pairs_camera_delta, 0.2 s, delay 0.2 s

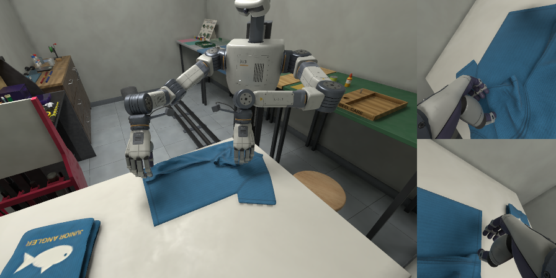R -202 103 689, 5 81 58, 4 58 -81, 32, tips 15 23 124, 21 70 125, 4 70 125, -13 71 122, -27 72 110. L 117 63 798, 6 66 75, 6 -75 66, 43, tips 15 -19 125, 21 -80 125, 4 -75 125, -12 -75 122, -28 -77 110. Base. Camera 1362, -5 -81 -58

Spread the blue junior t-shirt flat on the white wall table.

R: grip=+1 thumb thumb_x=+0 thumb_y=+0 thumb_z=+0 index index_x=+0 index_y=-1 index_z=+0 middle middle_x=+0 middle_y=+0 middle_z=+0 ring ring_x=+0 ring_y=-1 ring_z=+0 little little_x=+0 little_y=-1 little_z=+0 | L: position x=+12 y=-9 z=-36 rotation rx=-4.5 ry=+1.3 rz=+1.4 grip=-2 thumb thumb_x=+0 thumb_y=+0 thumb_z=+0 index index_x=+0 index_y=+5 index_z=+1 middle middle_x=+0 middle_y=+0 middle_z=+0 ring ring_x=+0 ring_y=-1 ring_z=+0 little little_x=+0 little_y=-1 little_z=+0 | base forward=+0 left=+0 turn_left=+0.0
